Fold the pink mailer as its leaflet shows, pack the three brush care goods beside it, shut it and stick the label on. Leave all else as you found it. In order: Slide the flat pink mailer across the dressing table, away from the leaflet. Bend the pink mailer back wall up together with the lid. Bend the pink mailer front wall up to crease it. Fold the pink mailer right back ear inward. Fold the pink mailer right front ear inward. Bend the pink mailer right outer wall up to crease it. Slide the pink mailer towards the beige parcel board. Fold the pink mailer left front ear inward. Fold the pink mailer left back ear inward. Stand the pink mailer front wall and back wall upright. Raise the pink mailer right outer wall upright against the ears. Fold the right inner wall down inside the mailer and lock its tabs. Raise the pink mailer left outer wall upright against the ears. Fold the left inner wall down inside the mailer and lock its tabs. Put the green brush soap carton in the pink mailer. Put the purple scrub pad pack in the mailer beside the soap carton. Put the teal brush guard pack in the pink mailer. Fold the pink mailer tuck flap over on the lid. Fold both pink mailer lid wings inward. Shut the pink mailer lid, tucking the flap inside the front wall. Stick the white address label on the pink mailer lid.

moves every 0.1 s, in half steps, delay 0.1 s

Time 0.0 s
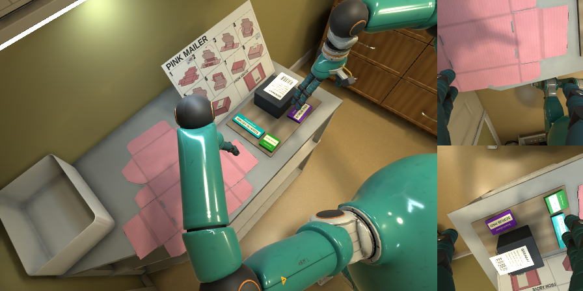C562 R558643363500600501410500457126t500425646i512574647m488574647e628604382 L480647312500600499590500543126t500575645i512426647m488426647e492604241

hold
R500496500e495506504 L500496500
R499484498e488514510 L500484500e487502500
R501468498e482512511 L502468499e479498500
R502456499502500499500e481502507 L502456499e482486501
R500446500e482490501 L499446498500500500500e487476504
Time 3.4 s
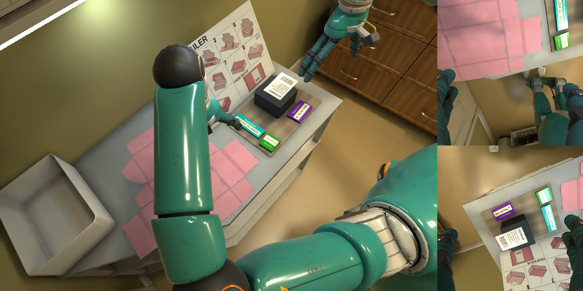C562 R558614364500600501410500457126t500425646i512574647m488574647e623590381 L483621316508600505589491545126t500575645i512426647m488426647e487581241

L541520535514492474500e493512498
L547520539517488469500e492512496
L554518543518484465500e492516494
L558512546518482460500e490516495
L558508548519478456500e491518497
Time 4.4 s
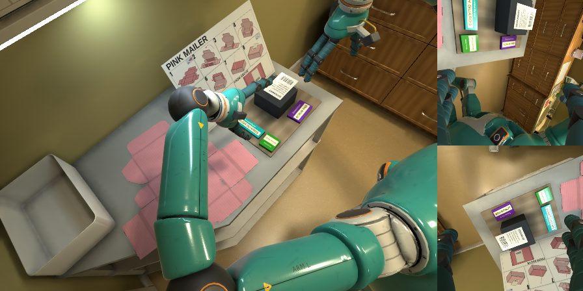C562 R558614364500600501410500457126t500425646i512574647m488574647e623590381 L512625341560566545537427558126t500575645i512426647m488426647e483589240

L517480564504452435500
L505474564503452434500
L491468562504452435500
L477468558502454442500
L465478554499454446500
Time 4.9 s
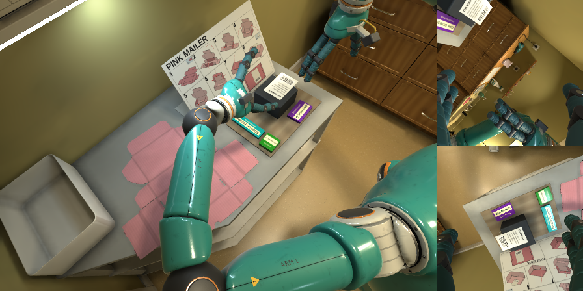C562 R558614364500600501410500457126t500425646i512574647m488574647e623590381 L515618359561526575464425556126t500575645i512426647m488426647e480595241

L457496548492454444500
L450516540484454446500
L449538532476454449500
L455558522468456449500
L463578510462458449500
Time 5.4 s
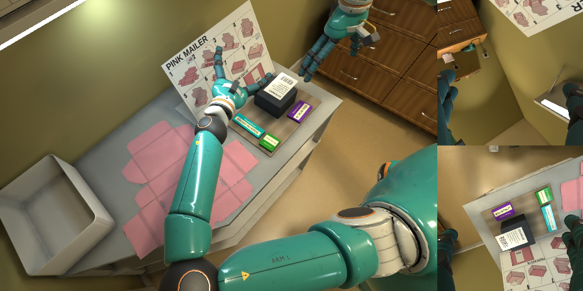C562 R558614364500600501410500457126t500425646i512574647m488574647e623590381 L502619371532512594414463534126t500575645i512426647m488426647e477601243

L474594498454462452500e491528510
L485596488449466456500
L494580481450468464500
L494546481458472476500
L493526479461474486500
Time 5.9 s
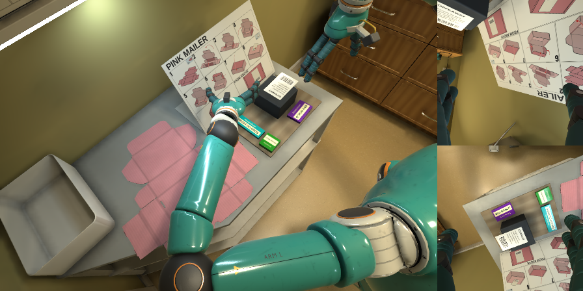C562 R558614364500600501410500457126t500425646i512574647m488574647e623590381 L495642370510543590401511505126t500575645i512426647m488426647e475607245

L496518476463478489500
L501516470465480489500
L506514466465482491500
L509512463464484493500
L509508459465486495500
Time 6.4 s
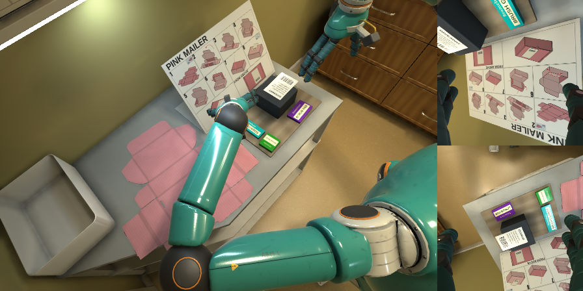C562 R558614364500600501410500457126t500425646i512574647m488574647e623590381 L495649361499573569405520477126t500575645i512426647m488426647e474610251

L511506456467488496500e498498520
L513502456470490498500e500492519
L513498456470492499500
L511496456472494499500
L509496459475494500500
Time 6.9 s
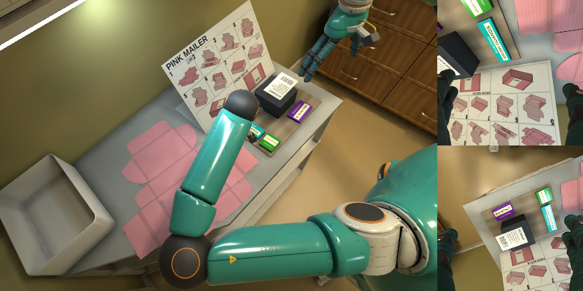C562 R558614364500600501410500457126t500425646i512574647m488574647e623590381 L498650350496588547408514464126t500575645i512426647m488426647e473609254

L508494461477494501500
L507494464480496503500
L506492468482498502500
L506492473484498501500
L503494478486498503500
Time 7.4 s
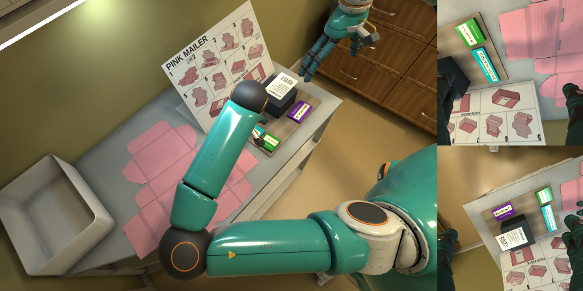C562 R558614364500600501410500457126t500425646i512574647m488574647e623590381 L500649339493596528409505458126t500575645i512426647m488426647e473609257

L502494482491498503500
L502496487492500503500
L499496492
hold
hold
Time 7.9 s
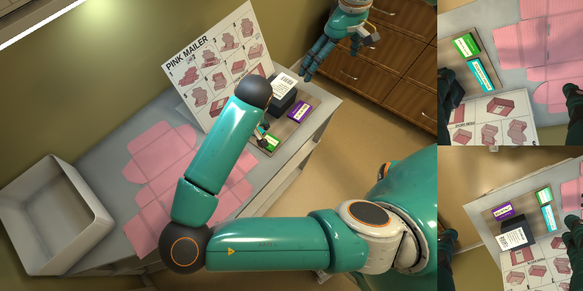C562 R558614364500600501410500457126t500425646i512574647m488574647e623590381 L501647334491598519410500457126t500575645i512426647m488426647e473609259

hold
B499502502
B498506506
B496512511
B493518515
B491523520
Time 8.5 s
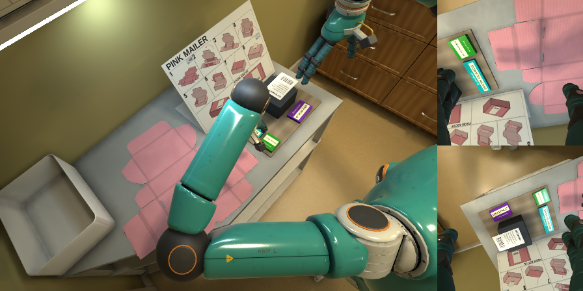C562 R555614361499600501411500455126t500425646i512574647m488574647e619590379 L498647331490598519411500455126t500575645i512426647m488426647e471609255

B490527524
B488530527
B487533529
B486534531
B486535532
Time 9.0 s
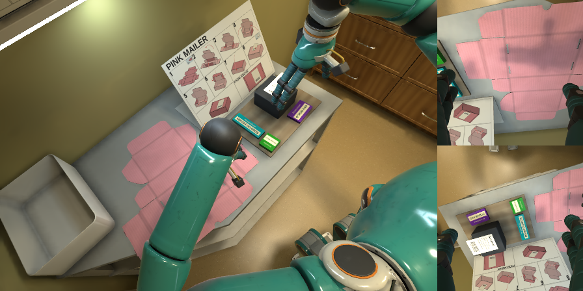C562 R535614343500600501415500447126t500425646i512574647m488574647e598590367 L482647307489598518415500447126t500575645i512426647m488426647e462609229

L502500500 B486535531
B487534530
B488531528
B489528526
B490524522
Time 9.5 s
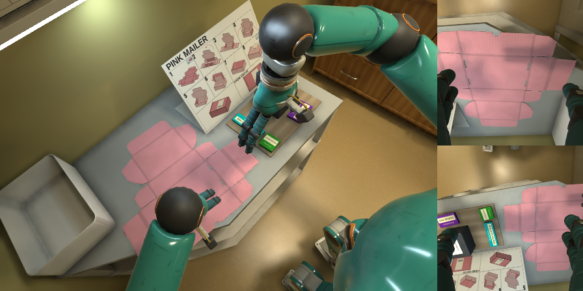C562 R514614317500600501422500438126t500425646i512574647m488574647e574590349 L465647276487598517422500438126t500575645i512426647m488426647e455609197

B492520518
B495515513
B497509508
hold
hold
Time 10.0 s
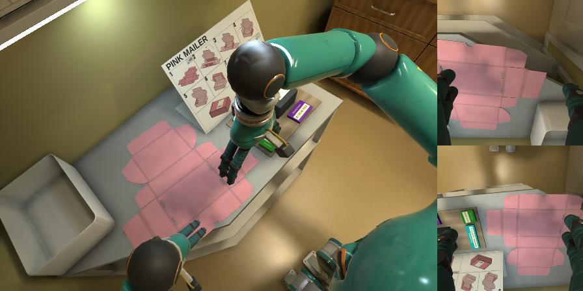C562 R504614303500600501426500433126t500425646i512574647m488574647e562590338 L458647259486598516426500433126t500575645i512426647m488426647e453609179

hold
hold
hold
R500500498
hold
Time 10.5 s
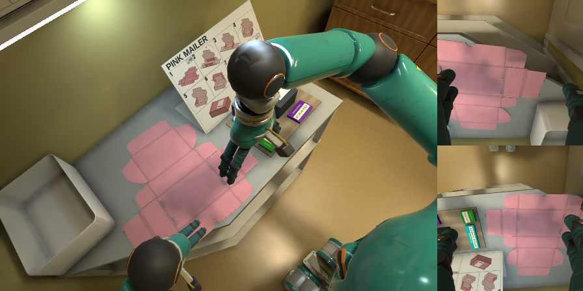C562 R504614304499600501426500433126t500425646i512574647m488574647e562590339 L458647259486598516426500433126t500575645i512426647m488426647e453609179

hold
hold
E492503
E468511
E436522
E408531
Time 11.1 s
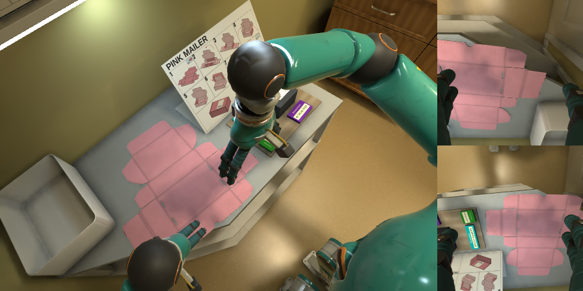C562 R504614303499600501426500433126t500425646i512574647m488574647e562590338 L458647259486598516426500433126t500575645i512426647m488426647e453609179

E397535
E408531
E438521
hold
hold
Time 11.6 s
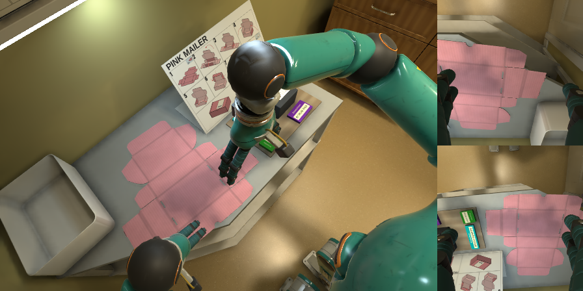C562 R504614303499600501426500433126t500425646i512574647m488574647e562590338 L458647259486598516426500433126t500575645i512426647m488426647e453609179

hold
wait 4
Lt500503498i500497498m500497498
Lt500512493i500488494m500488494
Lt500521486i500478487m500478487
Lt500524482i500475484m500475484
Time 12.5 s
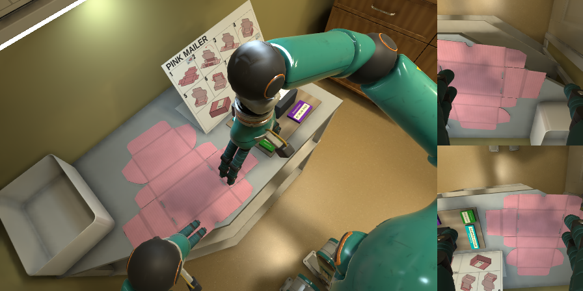C562 R504614303499600501426500433126t500425646i512574647m488574647e562590338 L458647259486598516426500433126t500581642i512420644m488420644e453609179

hold
Li500490492m500490492
hold
hold
hold
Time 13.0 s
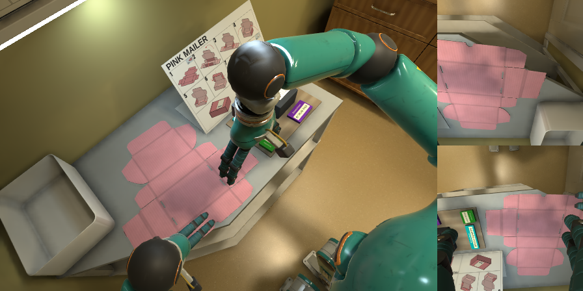C562 R504614303499600501426500433126t500425646i512574647m488574647e562590338 L458647259486598516426500433126t500602626i512398629m488398629e453609179

Rt500497498i500504498m500504498
Rt500488493i500512494m500512494
Rt500479486i500522487m500522487
Rt500477483i500524484m500524484
Rt500483486i500519487m500519487
hold
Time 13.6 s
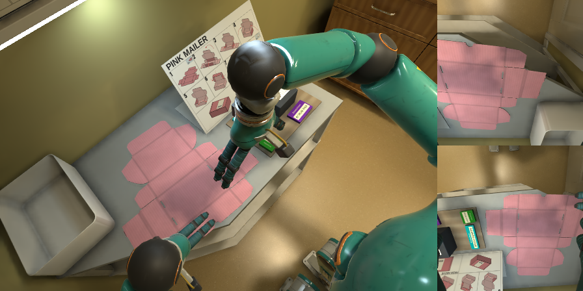C562 R504614303499600501426500433126t500407634i512592637m488592637e562590338 L458647259486598516426500433126t500602626i512398629m488398629e453609179

hold
hold
R485538517t500502502i500497502m500497502e509504511 L489518534496502498500t500497502i500503502m500503502
R473578535500502500500t500511509i500487507m500487507e517502518 L479536569494502494500t500489510i500512508m500512508
R466596547499504498500t500512510i500487508m500487508e517506518 L476544586491502494500t500488510i500513508m500513508
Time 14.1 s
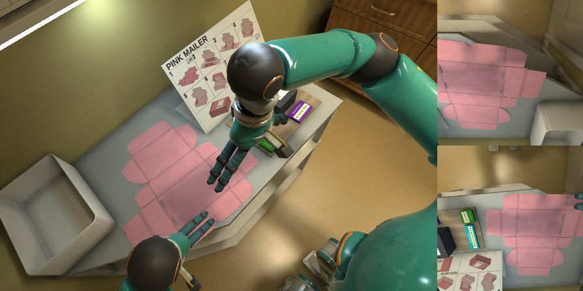C562 R502620305499600501426500433126t500399627i512601630m488601630e564590340 L457650264488598514425500434126t500601627i512399630m488399630e449615188

R468590546500504500500t500513510i500489506m500489506e504520514 L476542583492502496500t500488510i500512508m500512508
R470588542t500512509i500490507m500490507e494538513 L477542578495502496500t500486510i500510507m500510507
R467590541498504501500t500511508i500487509m500487509e492546513 L476540579495504496500t500487509i500513509m500513509
R466592542t500511507i500488508m500488508 L475542582492504496500t500486508i500513508m500513508
R468592543501502502500t500503502i500497502m500497502 L475542582492502496500t500487504i500514506m500514506
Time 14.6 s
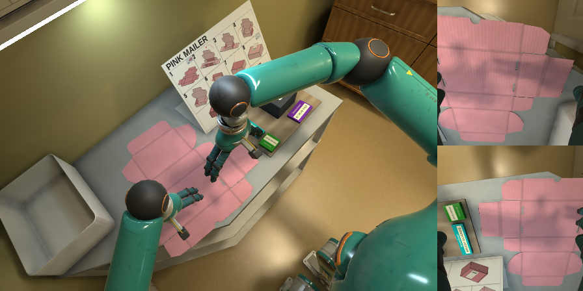C562 R494642316500600500424500435126t500416640i512585640m488585640e563597343 L451660284493599508424500435126t500583641i512415641m488415641e447624209

R468592543501502502500t500515505i500488504m500488504 L477542580494502494500t500490502i500515503m500515503
R467588541500504500500t500503501i500495502m500495502 L476540579495502496500i500512501m500512501
R467590541i500496502m500496502 L477542580495504496500t500499500i500510500m500510500
R471586539501502502500t500497500 L478538575495504496500i500504500m500504500
R483554526501502502500t500499500 L485524546496502498500t500496500i500503500m500503500
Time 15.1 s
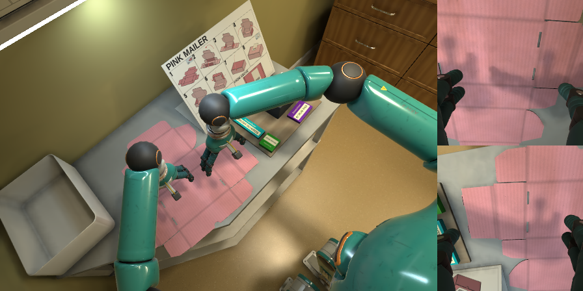C562 R485667328501600500422501437126t500426645i512574646m488574646e558612342 L444672306499600501422500437116t500570646i512436647m488436647e452629233

Lt500495501i500503500m500503500
R499498498 L497498499t500485504i500513502m500513502
Lt500496500i500501500m500501500
R500504500 L500504500t500497500i500502500m500502500
R500524500 L499524503t500488500i500508501m500508501
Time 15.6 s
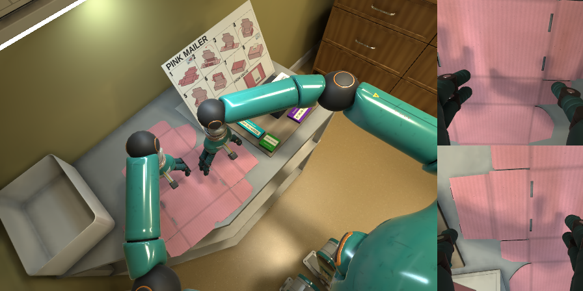C562 R483674331500600500422500438126t500425645i512574646m488574646e557616342 L442675312500600499421500438098t500560648i512445648m488445648e455629240

R500546500 L498546501t500501498i500496499m500496499
R500554500 L498554501
R498548501 L498548501
R500542500 L498540501
R500536500 L499536498
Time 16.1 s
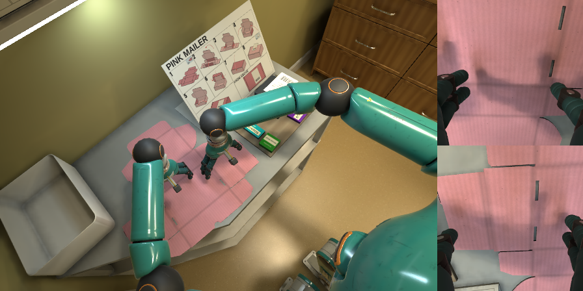C562 R483686331500600500422500438126t500425645i512574646m488574646e557623341 L442686312500600499422500438104t500561645i512440647m488440647e456636240

R500532500 L500530500
R500528500 L500528500
R502524499 L500524500
R500518500 L500520500
R500512500
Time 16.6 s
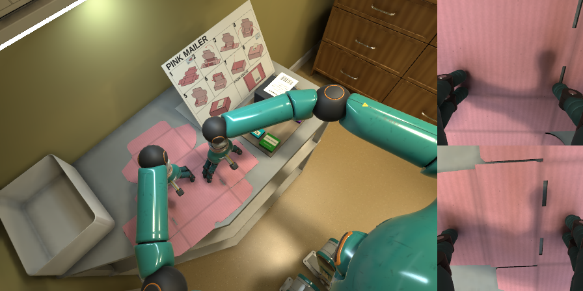C562 R483693331500600500422500438126t500425645i512574646m488574646e557627341 L442693312500600500422500438105t500562645i512439646m488439646e456639239

L500516500
Li500500501
Rt500501501
R502510499i500500501m500500501 L502514499m500499501
R510512493501498497500 L511514491495498503500
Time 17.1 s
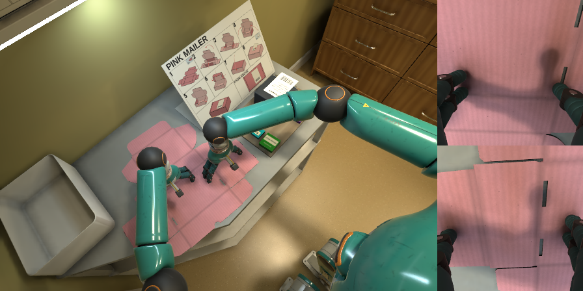C562 R483693331499600500422500438126t500424645i512574646m488574646e557627341 L442693312501600502421502438105t500562645i512439646m488439646e456639239

R519512485 L522514483495496503500e492504481
R529512476499496498500e518498519 L532514472495496503500e488504472
R539512472499494498500i500497501m500498501 L538514463495496503500
R541512468501492497500m500497501 L543514459495496503500m500502501
R544512466 L546514457495496503500
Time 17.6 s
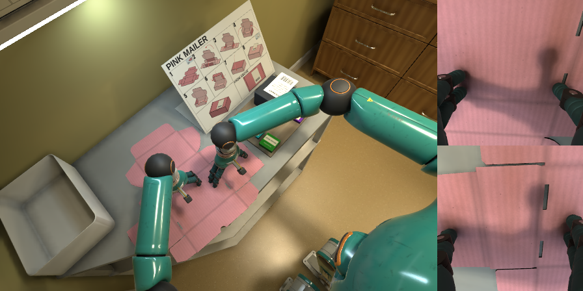C562 R489693327499600501423500436126t500424645i512576646m488576647e561626345 L449693306501600502424502435107t500562645i512438646m488437647e453639233

R547512466498494497500t500502501i500497501 L548514456495496503500
R547512466498492497500 L548514456494494502500t500500501i500502501m500503500
R543512467499492496500 L544514458494496502500
R539512469499494496500t500503501m500497500 L539514462495496503500m500504500
R534512475498494497500i500497501 L533514466i500503501
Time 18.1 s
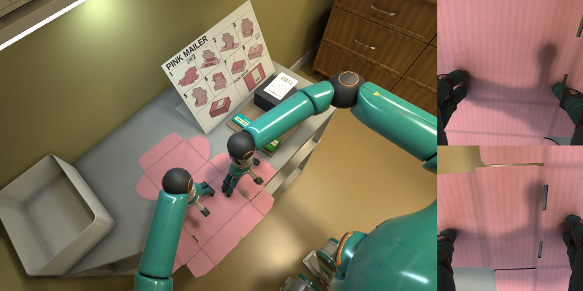C562 R499693318499600501427500432126t500424645i512575646m488575647e567626350 L461693296501600502428502431106t500562646i512438646m488438647e451641223

R527512479t500503501 L527514472494498502500
R518510488t500504501i500496501m500497501 L517514482
R511510495501498497500
Lm500502501
Rt500504502
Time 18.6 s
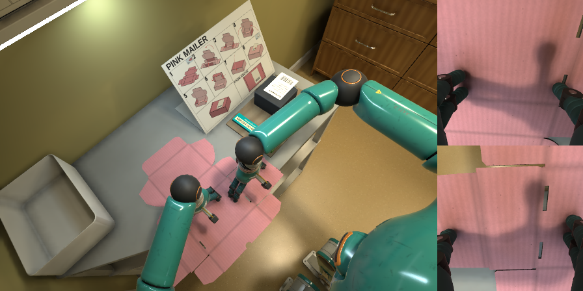C562 R503693315499600501428500430126t500424645i512575646m488575646e569626352 L465693292501600502429502430106t500562646i512438646m488439646e450642219

R503510498t500504502 Li500504502
Ri500495502m500496502 L503514493495500503500t500501499i500504501
R504512499499496498500 L504514492495498503500
R504512499499494498500i500495502 L506514491494498502500i500505501
Rt500505502m500496502 L506514491494498502500
R504512499i500495502
